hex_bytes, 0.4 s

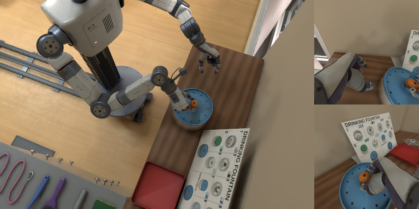R 131 1037 372, 63 77 12, 17 1 -99, 18, tips 17 24 124, 16 69 125, 6 45 63, -10 43 56, -22 42 51. L 212 1005 527, -4 74 -67, -100 0 6, 31, tips 15 -15 124, 15 -78 125, 7 -43 75, -10 -40 66, -22 -39 59. Base. Camera 1177, -3 94 34, 100 4 0

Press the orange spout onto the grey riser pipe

8268067CE800800800F81800800800800800800800800800800800800800800800800800800800800800ADB800800800800800800800800800800800800800800800800800800
